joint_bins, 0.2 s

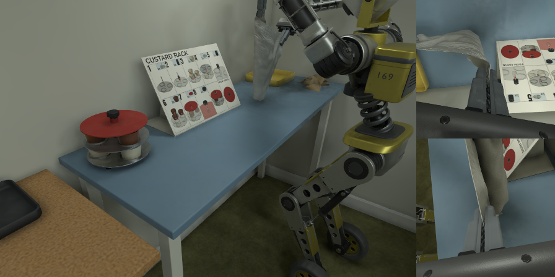R joints 134 38 -127 99 -15 54 -66, 426 -48 267, -7 72 -69, 100 10 0, 2. L joints 142 18 -111 69 -44 106 39, 429 106 390, 0 0 -100, 15 99 0, 2. Torso joints 351. Base. Camera -344 1077 463, 66 -59 -46, -66 -75 0

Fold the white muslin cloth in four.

134 123 126 118 121 143 132 1 124 130 133 132 124 127 109 1 128 128 128 128
